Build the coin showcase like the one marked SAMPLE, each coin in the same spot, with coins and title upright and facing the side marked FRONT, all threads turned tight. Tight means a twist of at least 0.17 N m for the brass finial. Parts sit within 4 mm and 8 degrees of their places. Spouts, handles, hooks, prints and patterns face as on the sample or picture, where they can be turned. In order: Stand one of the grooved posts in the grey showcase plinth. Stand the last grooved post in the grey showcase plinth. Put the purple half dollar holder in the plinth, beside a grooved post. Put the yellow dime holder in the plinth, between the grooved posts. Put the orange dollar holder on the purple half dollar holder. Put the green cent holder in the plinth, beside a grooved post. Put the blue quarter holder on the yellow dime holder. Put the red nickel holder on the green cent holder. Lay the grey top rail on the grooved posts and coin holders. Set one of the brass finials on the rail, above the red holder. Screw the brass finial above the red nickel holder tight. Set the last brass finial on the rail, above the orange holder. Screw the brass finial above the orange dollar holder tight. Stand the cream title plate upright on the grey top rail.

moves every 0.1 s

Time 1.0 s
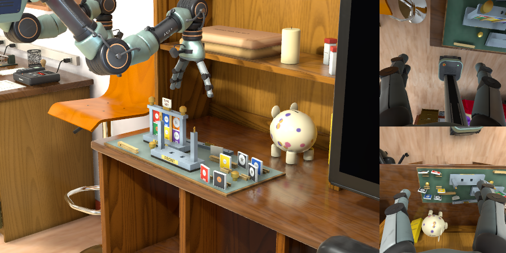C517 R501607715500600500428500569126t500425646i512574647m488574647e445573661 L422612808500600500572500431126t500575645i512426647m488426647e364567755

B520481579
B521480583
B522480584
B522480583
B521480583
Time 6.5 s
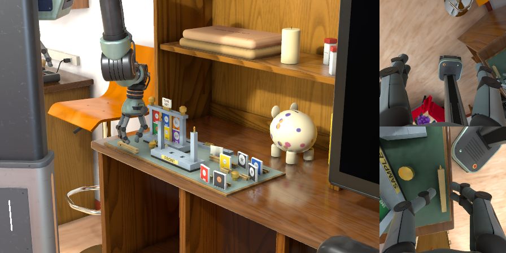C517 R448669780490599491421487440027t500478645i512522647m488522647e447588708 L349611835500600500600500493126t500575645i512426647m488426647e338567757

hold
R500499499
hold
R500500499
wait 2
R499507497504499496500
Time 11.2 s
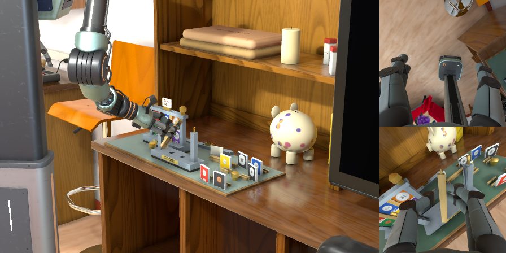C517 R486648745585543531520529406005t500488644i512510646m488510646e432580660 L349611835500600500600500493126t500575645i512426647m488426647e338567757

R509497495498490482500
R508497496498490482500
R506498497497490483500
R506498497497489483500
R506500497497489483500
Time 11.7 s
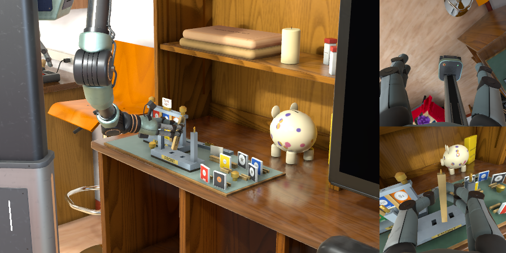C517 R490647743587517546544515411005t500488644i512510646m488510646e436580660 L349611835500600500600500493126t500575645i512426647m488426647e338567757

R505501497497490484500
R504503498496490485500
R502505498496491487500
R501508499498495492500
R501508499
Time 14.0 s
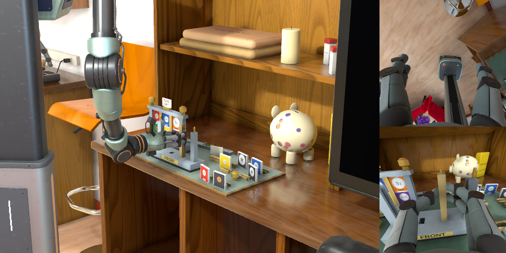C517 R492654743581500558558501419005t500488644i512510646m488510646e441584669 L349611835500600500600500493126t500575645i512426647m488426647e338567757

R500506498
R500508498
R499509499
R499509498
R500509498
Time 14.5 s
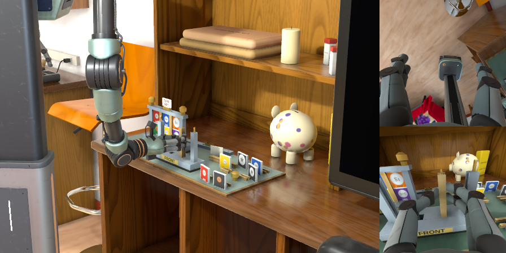C517 R492657743581500559559501419005t500488644i512510646m488510646e441586674 L349611835500600500600500493126t500575645i512426647m488426647e338567757

R500508498
R500509498
R499510497t500526484i500479489m500479489
R500510497
hold
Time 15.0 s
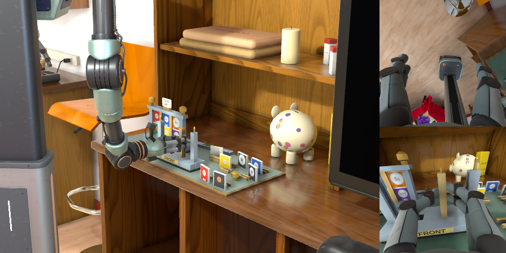C517 R492658743581498558558501419005t500488644i512510646m488510646e441587677 L349611834500600500600500493126t500575645i512426647m488426647e338567757

R500510496
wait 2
R500505497t500514493i500489495m500489495
R500501498t500499500i500499500m500499500
R500501499t500499500i500501500m500501500
R500501499t500498500i500503500m500502500
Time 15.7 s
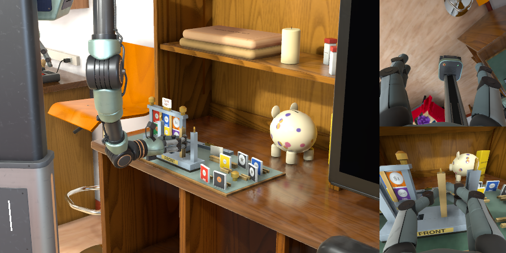C517 R492658743581500558558501419009t500486644i512511646m488511646e441586674 L349611835500600500600500493126t500575645i512426647m488426647e338567757

Rt500497500i500504500m500503500
hold
Ri500502500m500502500
Ri500503500m500504500
R498499498t500499501i500503500
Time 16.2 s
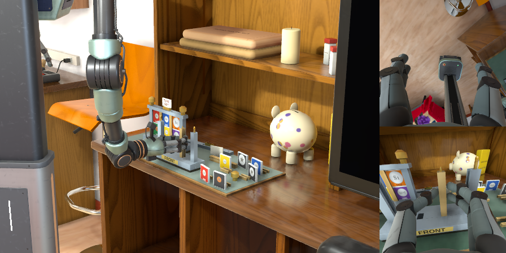C517 R492658743581501558558501419016t500483644i512516646m488516646e441586674 L349611835500600500600500493126t500575645i512426647m488426647e338567757

R495499496t500498501i500503500
R489499491m500502500
R483499487
R480496486500503502500t500496500i500504500m500504500
R484491488500507506500
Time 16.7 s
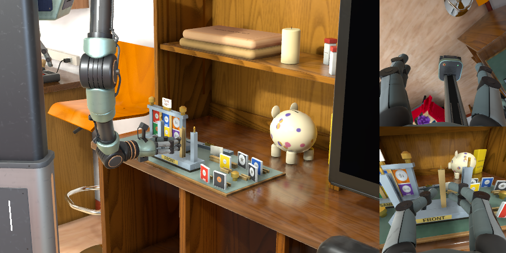C517 R485657738583503556556502417023t500480645i512519646m488519646e437585671 L349611835500600500600500493126t500575645i512426647m488426647e338567757

R490486491500510511500
R496483495500511514500
R501479498500512515500
R506477501500512516500
R510478503500512516500
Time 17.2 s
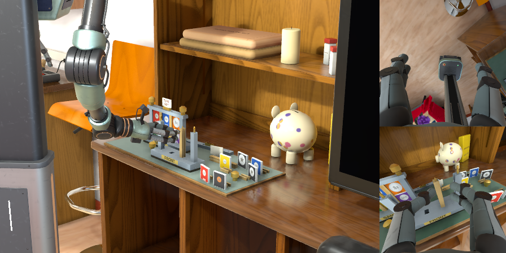C517 R485648736589525538536513408027t500478645i512522646m488521646e431579658 L349611835500600500600500493126t500575645i512426647m488426647e338567757

R513479505500512516500
R517481507501512516500
R520484508501513516500
R521487508501513516500
R522490509502512516500
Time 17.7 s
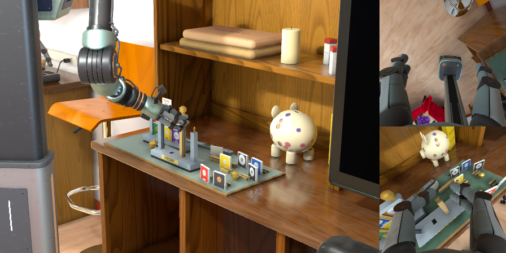C517 R495640740584550519510521403027t500478645i512522646m488521646e439578656 L349611835500600500600500493126t500575645i512426647m488426647e338567757

R522493510502512516500
R522496510502513516500
R521499509502513516500
R521502509502513516500
R520506508502513516500
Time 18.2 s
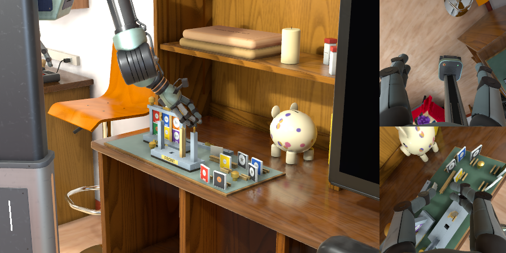C517 R506640745570571505482524404027t500478645i512522646m488521646e464579664 L349611835500600500600500493126t500575645i512426647m488426647e338567757

R519510506502513516500
R519513505502513516500
R518516503502513516500
R516518502503513516500
R515520501503512516500
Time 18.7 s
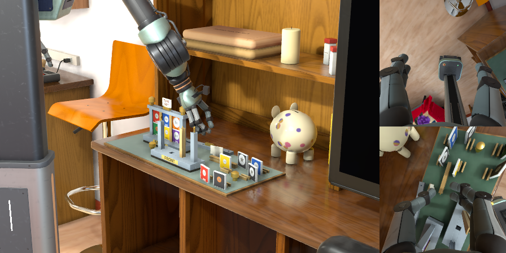C517 R515649747547588494455518413027t500478645i512522646m488521646e484573674 L349611835500600500600500493126t500575645i512426647m488426647e338567757

R514522501503511516500
R513523500503511517500
R513523499503511517500
R513523499504511517500
R511522499504510516500
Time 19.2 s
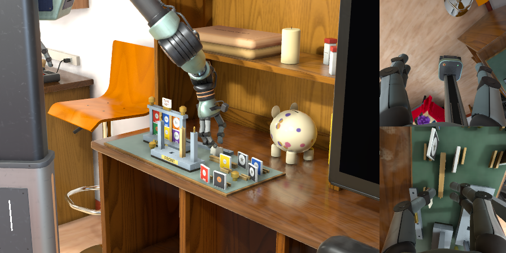C517 R522662748518598492435506424027t500478645i512522646m488521646e493569682 L349611835500600500600500493126t500575645i512426647m488426647e338567757

R510520498504508516500
R508517498505507514500
R507513498505506511500
R504508498503504507500
hold
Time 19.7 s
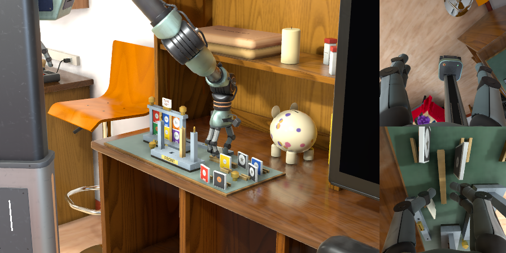C517 R525670747498600498427497432027t500478645i512522646m488521646e494568689 L349611835500600500600500493126t500575645i512426647m488426647e338567757

hold
hold
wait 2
R498499498
hold
hold
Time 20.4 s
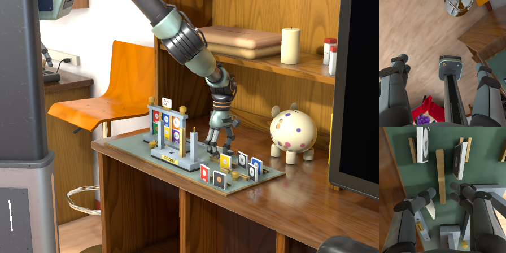C517 R525670747498600498427497432027t500478645i512522646m488521646e494568689 L349611835500600500600500493126t500575645i512426647m488426647e338567757

hold
R499505499
R499512500t500503500i500497500m500497500
R499515500t500504500i500496500m500496500
R499512500501499500500i500496500
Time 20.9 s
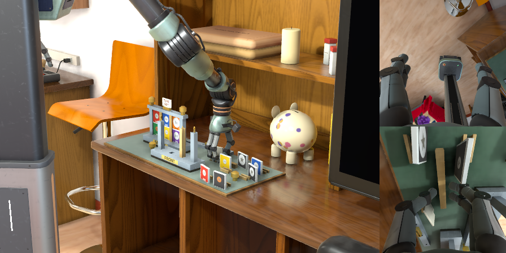C517 R525675747498600498427497432022t500481645i512519646m488519646e492571692 L349611835500600500600500493126t500575645i512426647m488426647e338567757

R499507499t500504500i500496500m500496500
R499502499500500500500t500504500i500496500m500496500
Ri500496500m500496500
Rt500504500i500496500m500496500
Rt500504500i500496500m500496500
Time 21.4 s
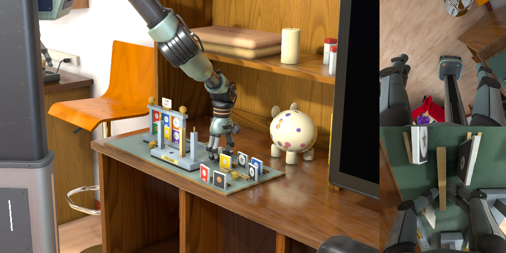C517 R525676748498600498428497431014t500483645i512514646m488514646e491571694 L349611835500600500600500493126t500575645i512426647m488426647e338567757

Rt500504500i500496500m500496500
Rt500502500i500495500m500496500
Rt500501500i500499500m500499500
Rt500512495i500492497m500492497
Rt500524488i500484492m500484492
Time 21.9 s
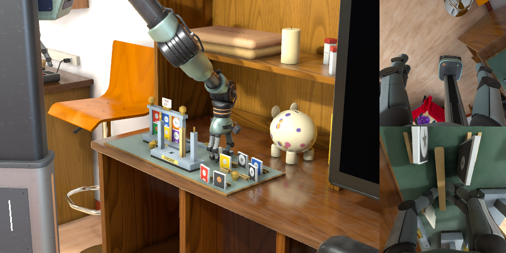C517 R525676748498600498428497431009t500485645i512511646m488510646e491571694 L349611835500600500600500493126t500575645i512426647m488426647e338567757

Rt500531482i500478488m500478488
R498496498t500528484m500479489
R498490497i500479489
R499481498
R499475499501500500500
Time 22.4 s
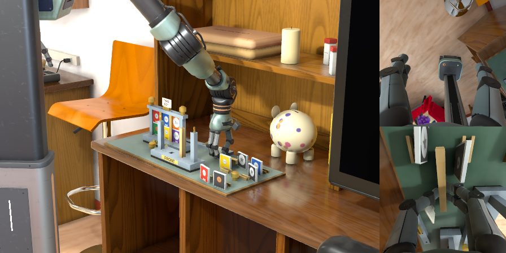C517 R525673747498600498427497431005t500488644i512510646m488510645e493570691 L349611835500600500600500493126t500575645i512426647m488426647e338567757

R498473500505501501500
R496474500509501502500
R494476500513502502500
R493478501516503503500
R490481503518504503500
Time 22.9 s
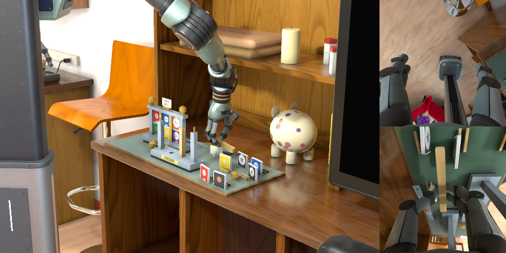C517 R523659748495598518425508434005t500488644i512510646m488510645e503557678 L349611835500600500600500493126t500575645i512426647m488426647e338567757

R489482504519504503500
R488483505520505503500
R488485506520505503500
R487486506519506503500
R486486506519507502500
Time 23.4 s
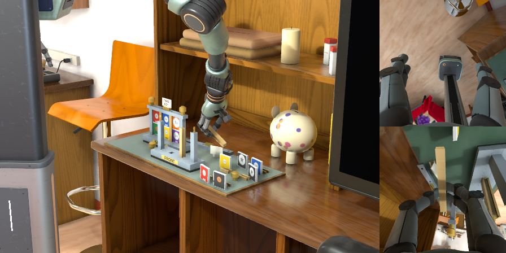C517 R517652752493586550418524447005t500488644i512510646m488510645e508544670 L349611835500600500600500493126t500575645i512426647m488426647e338567757

R485487506518508501500
R484488506517509501500
R484488505516510501500
R484488504515510500500
R482488504515511500500
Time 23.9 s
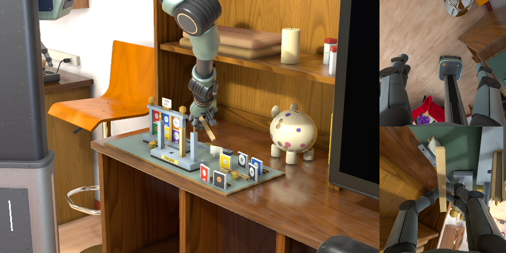C517 R510646756503569573411535470005t500488644i512510646m488510645e504545662 L349611835500600500600500493126t500575645i512426647m488426647e338567757

R481488504515512500500
R481489503515514500500
R480490503514515500500
R480492502513515500500
R480494502513515500500
